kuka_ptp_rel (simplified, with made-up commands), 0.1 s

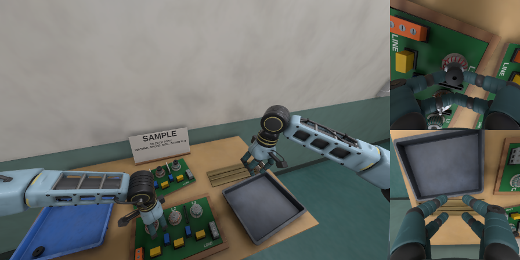R joints 72 73 -64 117 89 -100 -52, 415 -305 176, 0 0 -100, -10 100 0, 24, tips 19 -20 131, 19 20 131, -19 20 131, -19 -21 131. L joints 96 34 -116 120 -97 68 110, 361 90 36, 0 0 -100, 92 40 0, 18, tips 19 16 108, 19 -18 109, -19 -6 103, -19 4 103. Torso joints 655. Base. Camera 140 -17 591, 80 -15 -58, -19 -98 0

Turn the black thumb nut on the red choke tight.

L: PTP_REL {A1 0.22, A2 0.09, A3 -0.29, A4 0.84, A5 -0.30, A6 -0.10, A7 -10.60}
L: GRIP(3.0)
